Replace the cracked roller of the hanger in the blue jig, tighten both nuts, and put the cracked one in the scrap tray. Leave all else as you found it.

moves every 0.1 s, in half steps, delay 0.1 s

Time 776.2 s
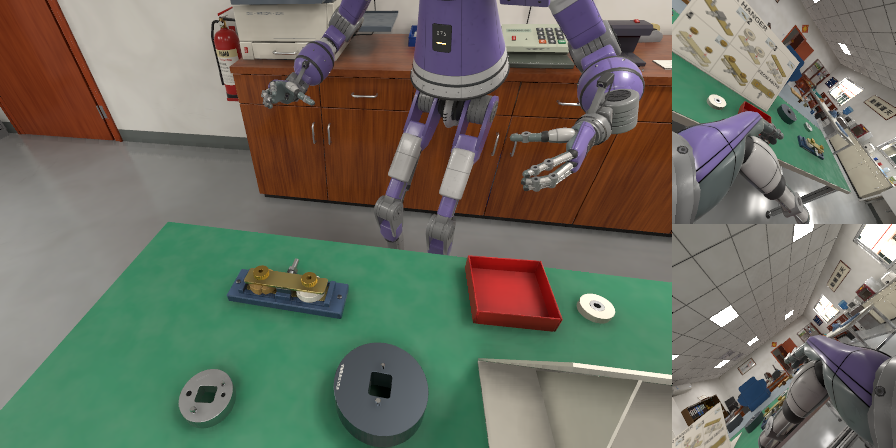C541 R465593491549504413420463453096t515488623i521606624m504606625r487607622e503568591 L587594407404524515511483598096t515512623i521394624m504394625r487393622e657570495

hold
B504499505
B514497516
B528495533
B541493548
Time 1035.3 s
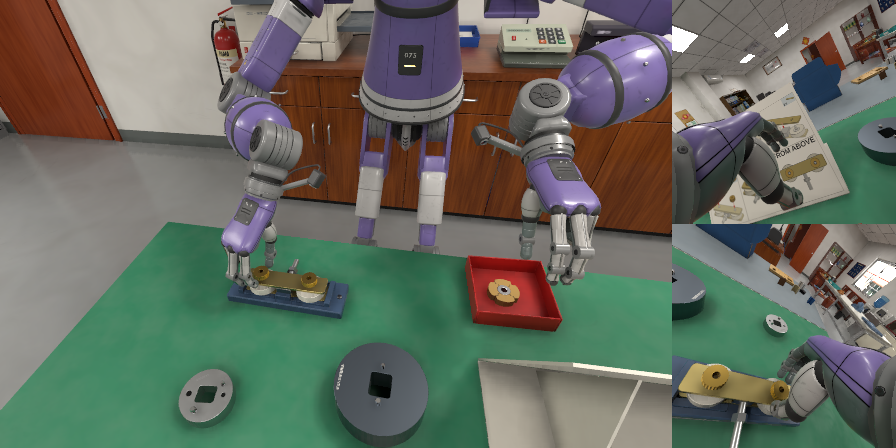C541 R460619359499600501465500406034t515522624i524571625m506571625r490540565e437572452 L564591334493591458498541591067t515494624i524413626m506413625r490460566e637536396

R498500500500398498500
R498496498500442496500
R498496498500478496500
R500500500500496498500
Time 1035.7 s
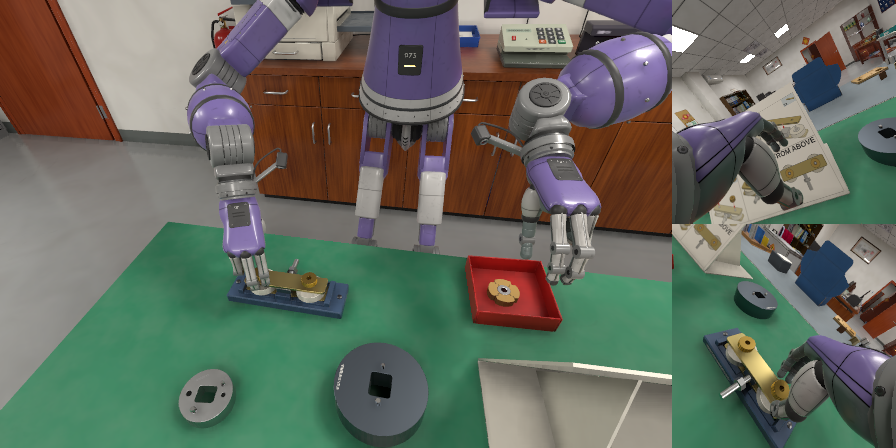C541 R460619359500600500521500402034t515522624i524571625m506571625r490540566e430564453 L564591334493591458498542591067t515494624i524413626m506413625r490460566e637536396

hold
hold
hold
hold
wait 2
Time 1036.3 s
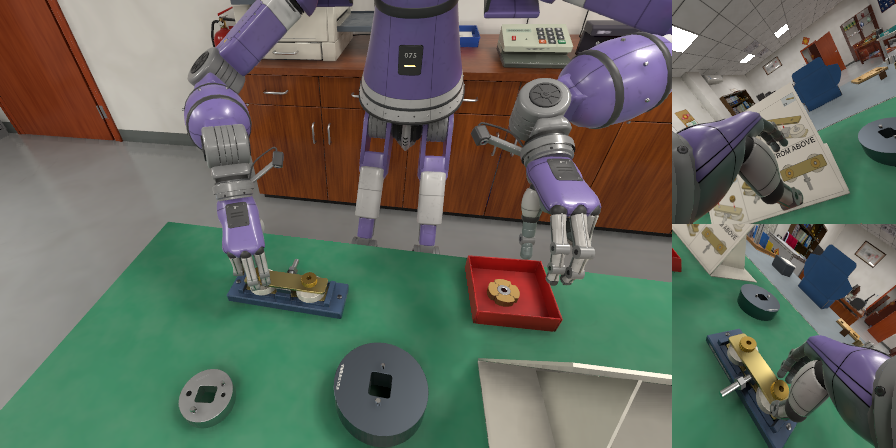C541 R460619359500600500522500402034t515522624i524571625m506571625r490540566e430564453 L564591334493591458498541591067t515494624i524413626m506413625r490460566e637536396

R500502500
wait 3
R500500500500502500500t500503500i500498500m500497500
R500500500500504500500t500505500i500496500m500495500
R500500500500504500500m500495500
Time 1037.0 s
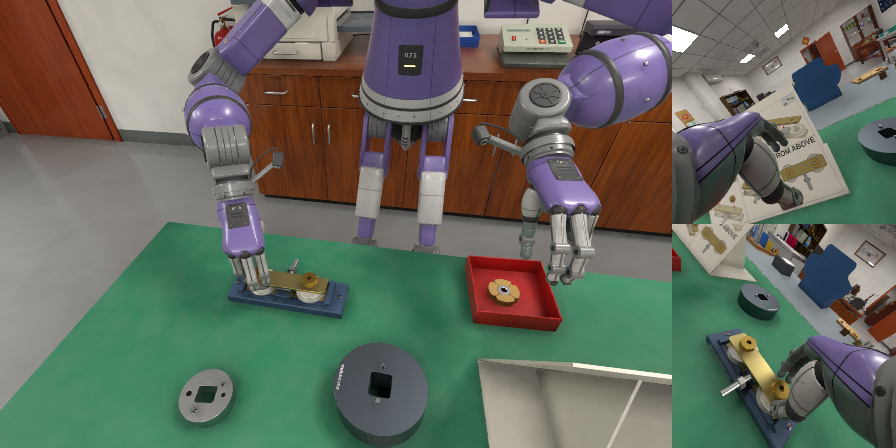C541 R460619359500600500521500402031t515524624i524570625m506570625r490540566e430565453 L564591334493591458498541591067t515494624i524413626m506413625r490460566e637536396

R500500500500504500500t500504500i500496500m500495500
R500500500500504500500t500504500i500497500m500495500
R500500500500506500500t500499500i500496500m500495500
R502500500500510500500i500496500m500495500
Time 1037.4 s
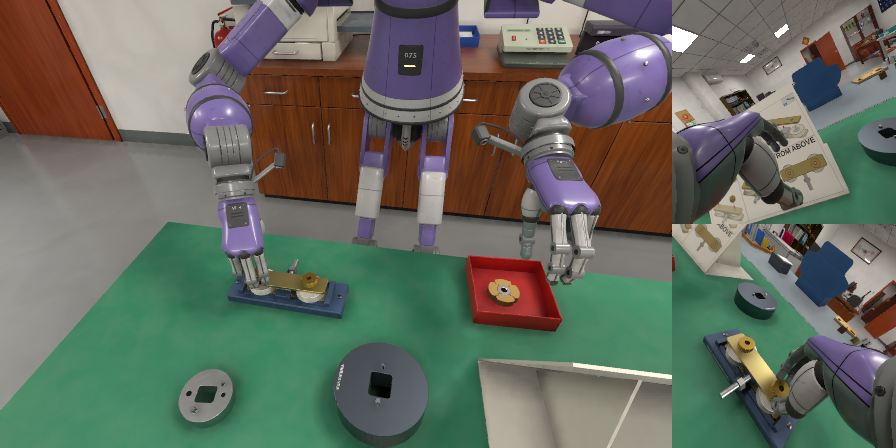C541 R460619359500600500518500402022t515527625i524566625m506563625r490540566e431565453 L564591334493591458498542591067t515494624i524413626m506413625r490460566e637536396

R502500500500518500500m500499500
R502502502500544500500t501505499i499500500m500498499
R500500502500572500500t501514497i499497499m500495497r500500498
R500500500500582500500t502521495i499493498m499491496r500500497e544542488
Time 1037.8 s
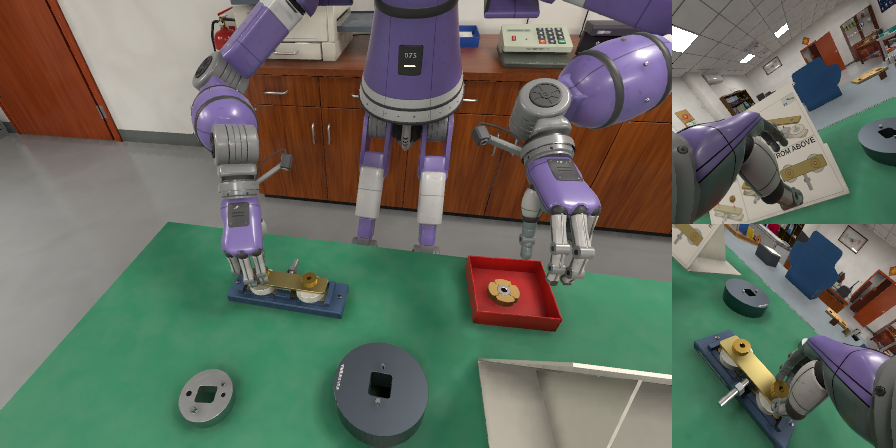C541 R460619359500600500495500400022t514526624i523564625m507562626r490540566e435570453 L564591334493591458498541591067t515494624i524413626m506413625r490460566e637536396

R500500500498578502500t504522494i499491497m499488495r500500497
R500500498500574502500t507522493i499491497m499486494r500500497
R500498498500570502500i498491497m500488495r500500497
R500498498500544502500t509521494r500500497
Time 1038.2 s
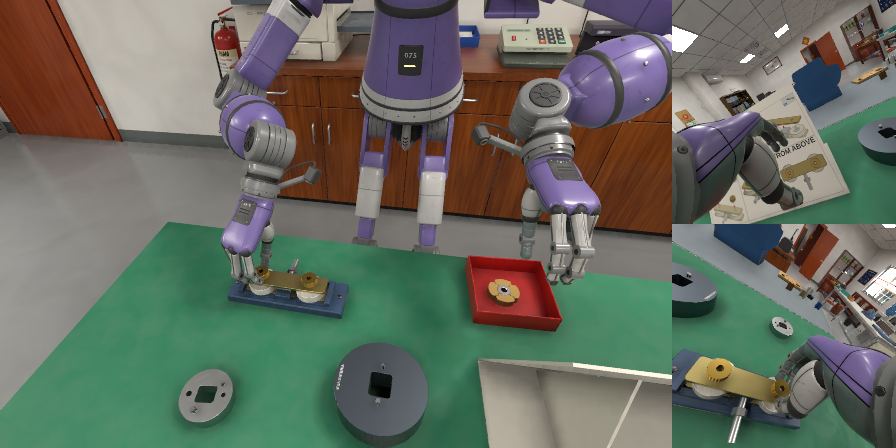C541 R460619359501600500443501418018t510529624i525563625m506562625r490540562e445578449 L564591334493591458498542591067t515494624i524413626m506413625r490460566e637536396

Ri498491497r500500497
R502498498500504500500
Rt510521494r500501498
hold
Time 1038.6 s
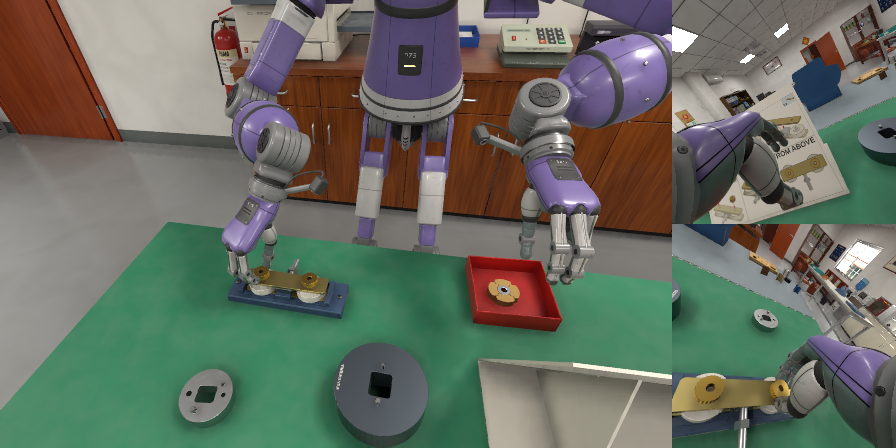C541 R460619359500600500432500426017t511530624i524563625m507560625r490540558e447579447 L564591334493591458498542591067t515494624i524413626m506413625r490460566e637536396

hold
Rt505511498i499495499m499495498
Rt499500500i500499500m500499500r500499501
Rt500499500i500501500m500501500
Rt501499500i500502500m500502500
Rt501499500i500503500m500502500
Rt501498500i500503500m500503500
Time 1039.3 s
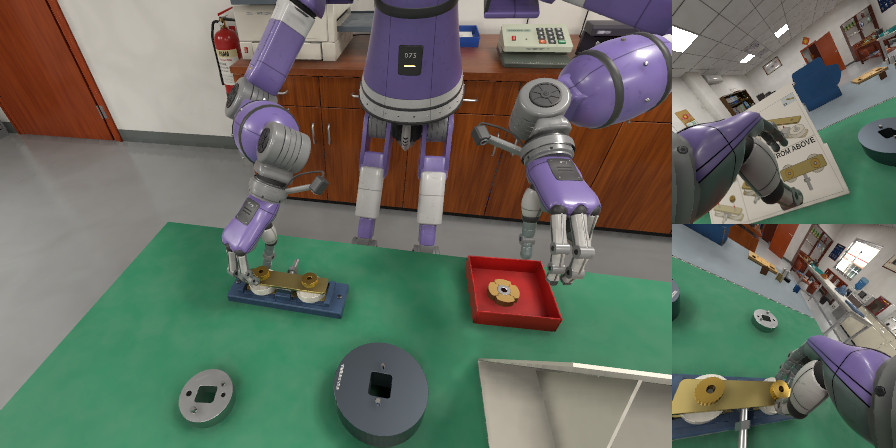C541 R460619359500600500432500426022t510527624i524565625m506562625r490540558e447579447 L564591334493591458498542591067t515494624i524413626m506413625r490460566e637536396

Rt503492500i500508500m500511500r500500503
Rt504487499i500513500m500516499r500500505
Rt503484500i499517500m500518500r500500505
Rt502489500i499511500r500500504
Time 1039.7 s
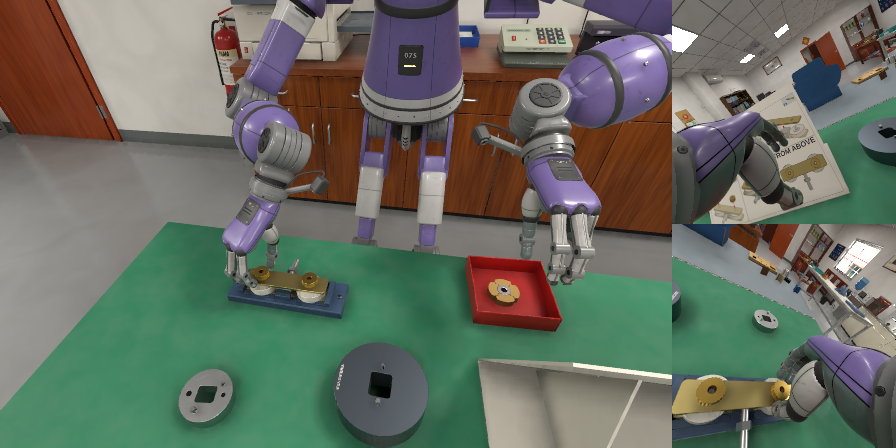C541 R460619359500600500432500426044t513517624i524576625m506576625r490540562e447579447 L564591334493591458498541591067t515494624i524413626m506413625r490460566e637536396

Rt501495500
Rr500500502
hold
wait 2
R500498500
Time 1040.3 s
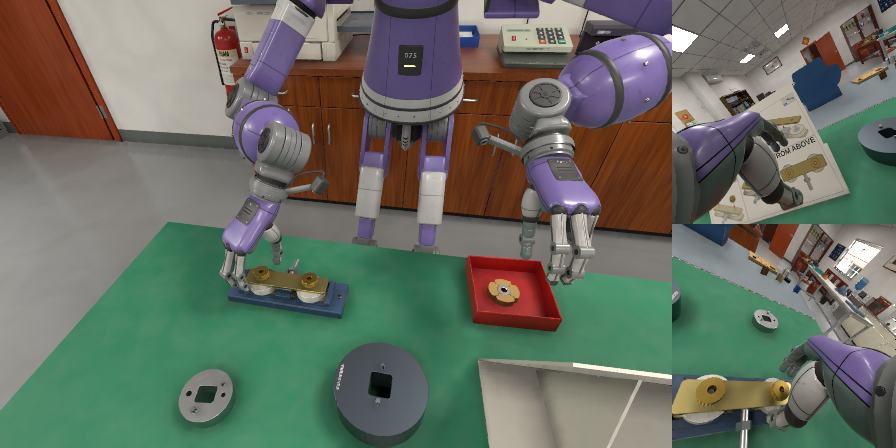C541 R460619359500600500432500426059t515510624i523584625m507584625r490540566e447579447 L564591334493591458498541591067t515494624i524413626m506413625r490460566e637536396

hold
hold
R500498500
hold
R500486500
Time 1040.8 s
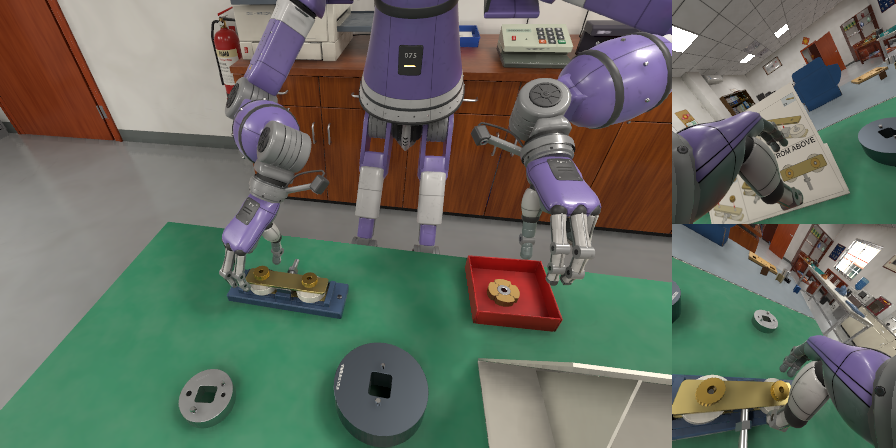C541 R460618359500600500432500426059t515510624i523584625m507584625r490540566e447579447 L564591334493591458498541591067t515494624i524413626m506413625r490460566e637536396

R500466500
R488446504496500502500
R470436512492500506500e466478512
R448436522486500510500
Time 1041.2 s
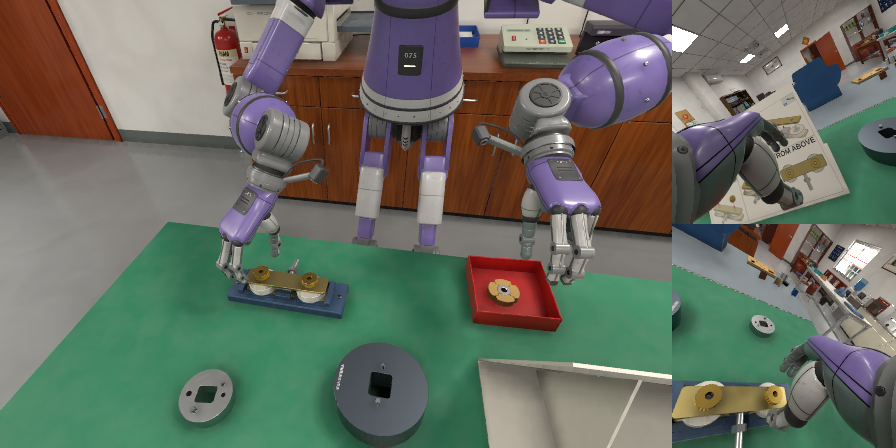C541 R459610359499600498432498426059t515510624i523584625m507584625r490540566e444576448 L564591334493591458498541591067t515494624i524413626m506413625r490460566e637536396

R430442528480500514500
R418446534476500516500
R414446534474500518500
R416448534476500516500
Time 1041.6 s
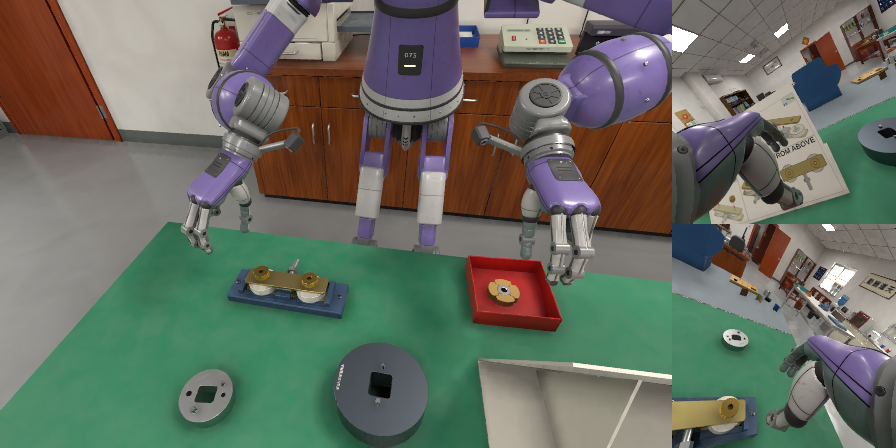C541 R443598365489598483434480428059t515510624i523584625m507584625r490540566e432570461 L564591334493591458498541591067t515494624i524413626m506413625r490460566e637536396

R418450532476500516500e448446574
R430458528480500514500
R446468522484500512500
R468480512490500508500
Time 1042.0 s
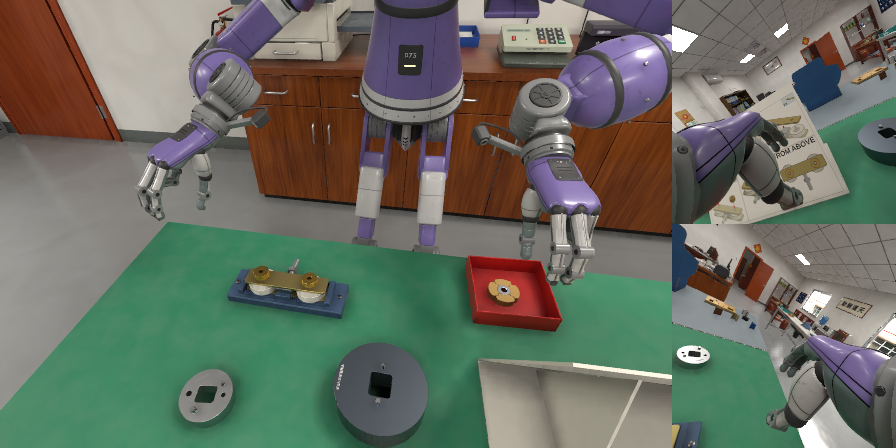C541 R427588371479592468437462433059t515510624i523584625m507584625r490540566e424560474 L564591334493591458498542591067t515494624i524413626m506413625r490460566e637536396

R486490506
R496498502498500500500
hold
hold
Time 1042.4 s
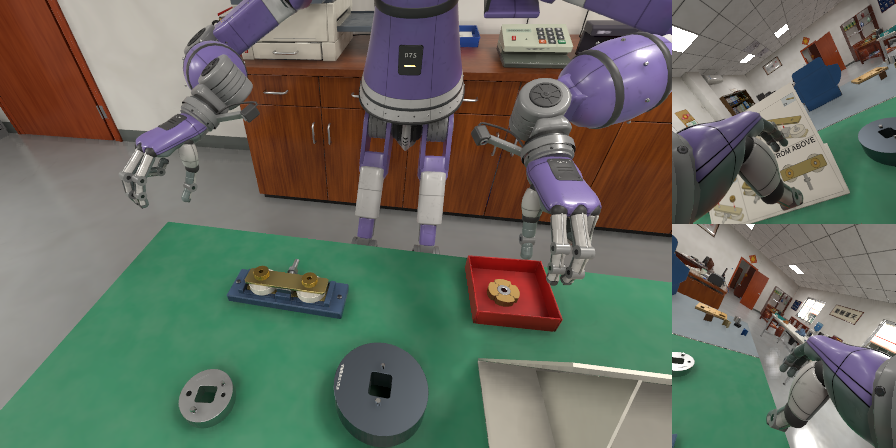C541 R424586372477590464438458434059t515510624i523584625m507584625r490540566e423558476 L564591334493591458498541591067t515494624i524413626m506413625r490460566e637536396

hold
R516512492508490500500t500507500i500494500m500494500
R536524484516476502500t500512500i500489500m500489500
R554536478524464502500t501505500i500498500m500498500
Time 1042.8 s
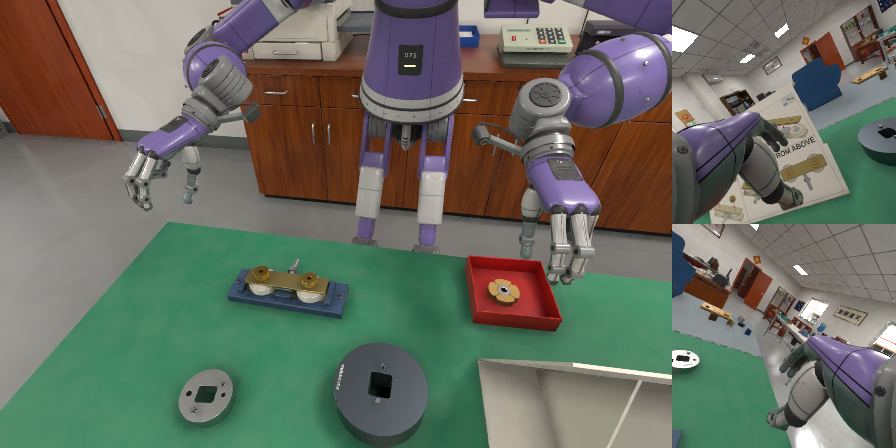C541 R427589370479592468443461427048t515515624i523578625m506579625r490540566e423558475 L564591334493591458498542591067t515494624i524413626m506413625r490460566e637536396

R562540476528458500500t501510499i500496500m500496499r500500498
R566542474528456498500t500501500i500496500m500496500r500501500
R568544472526452496500t500502500i500495500m500495500r500500501
R566544474526452494500t500501500i500499500m500499500r500500501
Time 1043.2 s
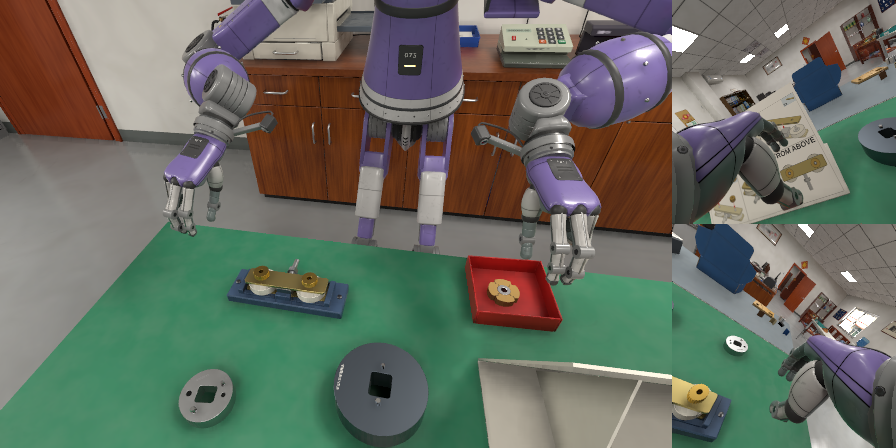C541 R441598365487597481470478407038t515521624i523573625m506574625r490541566e424560467 L564591334493591458498542591067t515494624i524413626m506413625r490460566e636536396

R566546474526452492500t501511498i500495499m500496498r500500498
R568546472524452492500t500501500i500499500m500499500r499500500
R564546474520454490500t500506499i500495499m500495499r500500499
R552550480516462490500t499494501i500502500m500501501r500500501
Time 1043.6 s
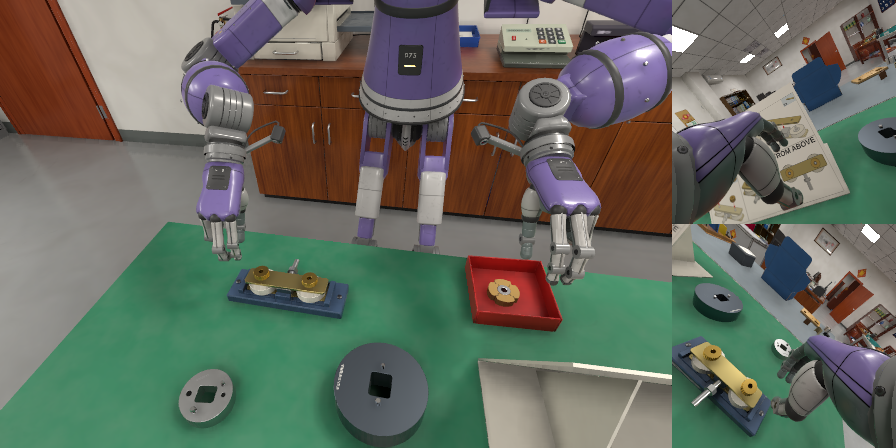C541 R456607360497600496503496400030t516526623i524570625m506571625r490540565e427561456 L564591334493591458498541591067t515494624i524413626m506413625r490460566e636536396

R532554488510476494500
R514550496504490496500i500503501
R504544498
R500526500500500500500e502502500
